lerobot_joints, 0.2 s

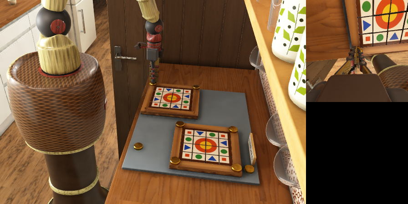R joints -29 13 49 99 1 19 42, 421 216 66, -1 0 -100, -25 -97 0, 0. Torso joints 416. Base. Camera 385 -1160 843, 2 83 -55, 100 -2 0
{"j1.pos": -28.7, "j2.pos": 13.3, "j3.pos": 48.8, "j4.pos": 98.9, "j5.pos": 0.8, "j6.pos": 19.1, "j7.pos": 42.3, "grip.pos": 0, "t1.pos": 415.9, "forward.pos": 0.0, "left.pos": 0.0, "turn_left.pos": 0.0}

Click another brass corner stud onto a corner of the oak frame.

{"j1.pos": -28.6, "j2.pos": 12.0, "j3.pos": 48.7, "j4.pos": 100.0, "j5.pos": 0.7, "j6.pos": 19.2, "j7.pos": 42.3, "grip.pos": 33, "t1.pos": 416.3, "forward.pos": 0.0, "left.pos": 0.0, "turn_left.pos": 0.0}
